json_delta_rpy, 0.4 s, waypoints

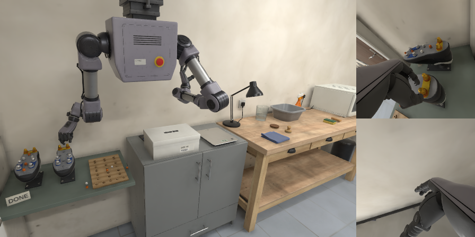R 237 -423 664, 2 -73 68, 82 40 41, 96, tips 15 -12 123, 26 105 124, 5 106 125, -16 106 122, -40 102 103. L 370 388 210, 1 -1 -100, 65 -76 1, 12, tips 15 -27 125, 22 -65 125, 5 -43 75, -11 -40 66, -27 -38 59. Base. Camera -971 302 813, 83 -43 -34, -45 -89 3

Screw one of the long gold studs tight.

{"right": {"position": {"x": -0.3, "y": 0.1, "z": -0.2}}, "left": {"position": {"x": 0.7, "y": -1.8, "z": -18.3}, "rotation": {"roll": 0.1, "pitch": 0.6, "yaw": 37.5}, "grip": 0.13, "thumb": {"thumb_x": 0.1, "thumb_y": 0.1, "thumb_z": 0.0}, "index": {"index_x": 0.5, "index_y": 0.8, "index_z": 0.0}, "middle": {"middle_x": 0.0, "middle_y": 0.0, "middle_z": 0.1}, "ring": {"ring_x": -0.2, "ring_y": -0.2, "ring_z": -0.1}, "little": {"little_x": 0.0, "little_y": 0.0, "little_z": 0.1}}, "base": {"forward": 0.0, "left": -0.1, "turn_left": 0.0}}
